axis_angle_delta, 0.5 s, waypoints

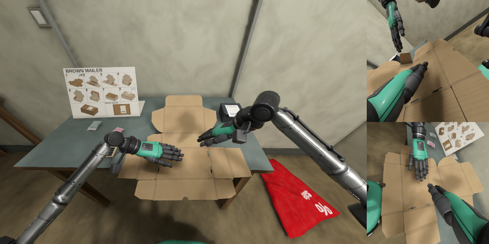R 414 -126 923, -15 -20 -97, 60 76 -25, 30, tips 56 104 74, 27 144 97, 4 154 102, -18 145 98, -40 123 85. L 421 124 805, 3 -14 -99, -19 97 -14, 30, tips 55 -104 75, 26 -144 97, 4 -153 102, -18 -145 98, -39 -120 88. Base. Camera 146 4 1298, 75 4 -66, 4 -100 -1

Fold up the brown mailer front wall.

right position: 0.0 0.0 0.0; rotation: 0.10 0.59 -0.80 0.3; gripper: 3.0; thumb: 0.0 0.0 0.0; index: 0.1 0.0 0.0; middle: -0.1 0.0 -0.1; little: 0.0 0.0 0.0
left position: 0.0 -0.1 0.0; gripper: 3.0; thumb: 0.0 0.0 0.0; index: 0.0 0.0 0.0; middle: 0.0 0.0 0.0; ring: 0.1 0.0 0.0; little: -0.1 -0.2 -0.3
base: -1.3 -0.5 0.8
